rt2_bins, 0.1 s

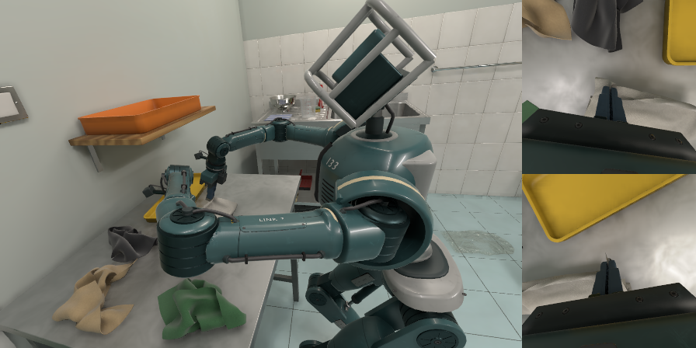R 566 -111 883, 35 -2 -94, -9 -100 -1, 2. L 575 112 881, 34 -3 -94, -10 -100 0, 2. Base. Camera 121 606 1330, 28 -86 -42, -96 -26 -10

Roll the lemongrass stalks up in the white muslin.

0 129 128 124 128 126 128 248 129 128 124 128 127 128 248 128 128 128
